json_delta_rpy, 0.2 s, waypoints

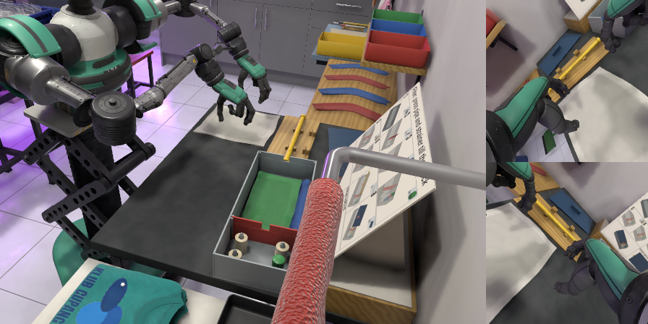R 454 147 104, -1 0 -100, 94 33 -1, 62, tips 15 8 125, 23 85 125, 6 85 125, -10 40 66, -22 39 60. L 434 323 104, 0 -1 -100, -100 6 0, 62, tips 15 -8 124, 23 -85 126, 6 -85 125, -10 -40 66, -21 -39 60. Base. Camera 909 -796 664, -33 75 -57, 90 43 4

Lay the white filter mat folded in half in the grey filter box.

{"right": {"position": {"x": -24.0, "y": 30.7, "z": -22.5}, "rotation": {"roll": 0.0, "pitch": 0.0, "yaw": -0.5}, "thumb": {"thumb_x": 0.0, "thumb_y": -0.2, "thumb_z": 0.0}, "index": {"index_x": 0.0, "index_y": 0.2, "index_z": 0.0}, "middle": {"middle_x": 0.0, "middle_y": 0.2, "middle_z": 0.0}, "ring": {"ring_x": -0.2, "ring_y": 0.9, "ring_z": -0.6}, "little": {"little_x": 0.3, "little_y": 0.0, "little_z": 0.1}}, "left": {"position": {"x": -22.8, "y": 31.9, "z": -23.3}, "rotation": {"roll": 0.0, "pitch": 0.1, "yaw": -0.4}, "thumb": {"thumb_x": 0.2, "thumb_y": -0.3, "thumb_z": 0.0}, "index": {"index_x": 0.0, "index_y": -0.2, "index_z": 0.0}, "middle": {"middle_x": 0.0, "middle_y": -0.2, "middle_z": 0.0}, "ring": {"ring_x": -0.1, "ring_y": 0.1, "ring_z": -0.1}, "little": {"little_x": -0.4, "little_y": 0.1, "little_z": 0.2}}, "base": {"forward": 0.0, "left": 0.1, "turn_left": 0.0}}
